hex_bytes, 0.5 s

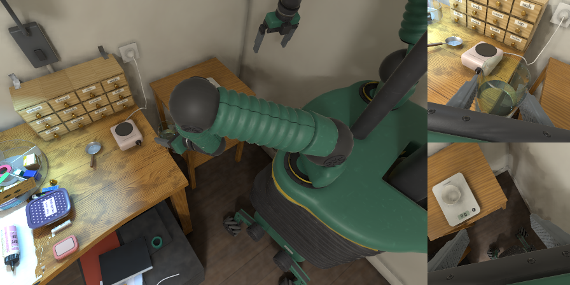R 231 535 843, -9 96 26, 95 0 33, 110. L -170 718 543, -70 49 51, 59 0 81, 64. Base. Camera 1580, 2 82 58, 100 -2 0

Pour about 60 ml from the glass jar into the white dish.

800800800800800800000946D789FD5B88079CD822800800800
